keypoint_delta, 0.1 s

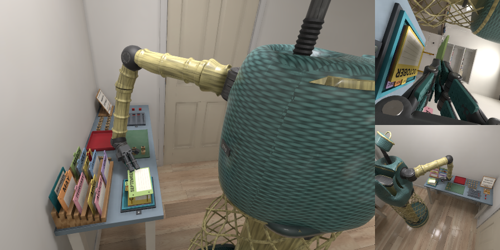R -214 700 740, 57 13 -81, 3 -99 -13, 3. Base. Camera 1596, 4 50 87, 100 -8 0

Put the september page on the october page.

R501501501497495497497504499 B500500500
